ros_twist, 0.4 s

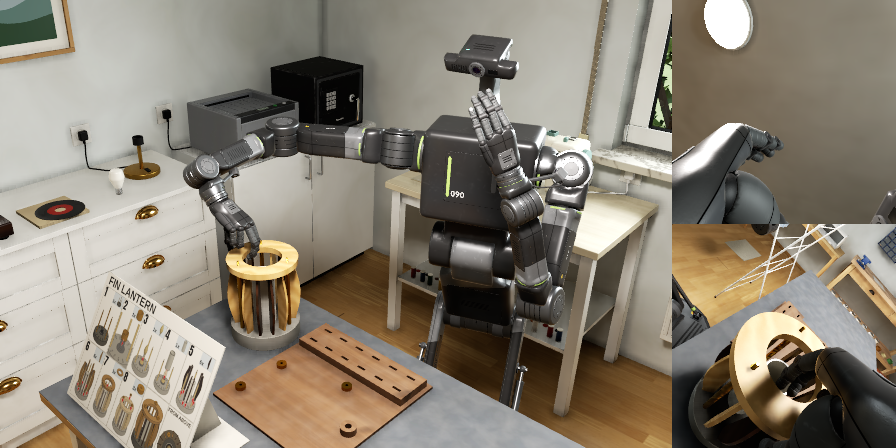R 356 -524 1061, 4 1 -100, 18 98 2, 52, tips 15 13 125, 24 80 125, 6 80 125, -10 40 66, -21 38 59. L 221 38 1453, -58 -62 53, -64 -4 -76, 96, tips 15 12 123, 21 -106 124, 4 -106 125, -13 -107 122, -28 -104 102. Base. Camera 1668 295 1885, -83 -35 -44, -39 92 0

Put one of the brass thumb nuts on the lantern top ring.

right_twist: {linear: {x: 0.000, y: 0.000, z: 0.000}, angular: {x: 0.00, y: 0.00, z: 0.00}}
right_gripper: {position: 0.052}
right_thumb: {thumb_x: 0.000, thumb_y: 0.000, thumb_z: 0.000}
right_index: {index_x: 0.000, index_y: 0.000, index_z: 0.000}
right_middle: {middle_x: 0.000, middle_y: 0.000, middle_z: 0.000}
right_ring: {ring_x: 0.000, ring_y: 0.000, ring_z: 0.000}
right_little: {little_x: 0.000, little_y: 0.000, little_z: 0.000}
left_twist: {linear: {x: 0.000, y: 0.000, z: 0.000}, angular: {x: 0.00, y: 0.00, z: 0.00}}
left_gripper: {position: 0.096}
left_thumb: {thumb_x: 0.000, thumb_y: 0.000, thumb_z: 0.000}
left_index: {index_x: 0.000, index_y: 0.000, index_z: 0.000}
left_middle: {middle_x: 0.000, middle_y: 0.000, middle_z: 0.000}
left_ring: {ring_x: 0.000, ring_y: 0.000, ring_z: 0.000}
left_little: {little_x: 0.000, little_y: 0.000, little_z: 0.000}
cmd_vel: {linear: {x: 0.000, y: 0.000}, angular: {z: 0.000}}
